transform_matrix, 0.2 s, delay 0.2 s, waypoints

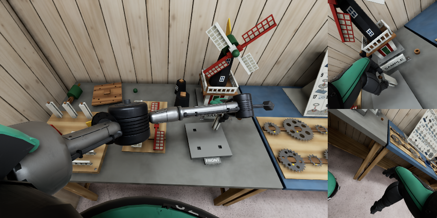R 116 -449 797, 1 1 -100, 100 0 1, 96, tips 15 -12 123, 21 106 124, 4 106 125, -13 107 122, -28 104 102. L 527 -95 939, 1 0 -100, -94 -34 -1, 8, tips 16 -30 124, 16 -60 125, 7 -45 63, -10 -43 56, -22 -41 51. Base. Head 17 49. Camera 80 23 1453, 62 19 -76, 30 -96 0
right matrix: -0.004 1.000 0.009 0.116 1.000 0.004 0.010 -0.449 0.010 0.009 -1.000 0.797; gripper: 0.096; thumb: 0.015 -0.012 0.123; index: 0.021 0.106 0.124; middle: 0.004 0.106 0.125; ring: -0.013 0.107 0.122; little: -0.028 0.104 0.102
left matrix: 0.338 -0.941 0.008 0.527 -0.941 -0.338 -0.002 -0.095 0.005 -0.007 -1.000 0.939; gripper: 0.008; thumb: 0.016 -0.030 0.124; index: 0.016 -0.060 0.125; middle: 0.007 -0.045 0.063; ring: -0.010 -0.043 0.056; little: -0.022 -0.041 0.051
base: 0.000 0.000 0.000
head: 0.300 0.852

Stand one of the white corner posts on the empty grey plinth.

right matrix: -0.005 1.000 0.007 0.115 1.000 0.005 0.009 -0.449 0.008 0.007 -1.000 0.797
left matrix: 0.340 -0.940 0.011 0.527 -0.940 -0.340 -0.005 -0.095 0.009 -0.009 -1.000 0.931; gripper: 0.000; thumb: 0.017 -0.040 0.121; index: 0.017 -0.050 0.122; middle: 0.007 -0.045 0.062; ring: -0.010 -0.042 0.056; little: -0.021 -0.040 0.052
base: 0.000 0.000 -0.001
head: 0.298 0.850
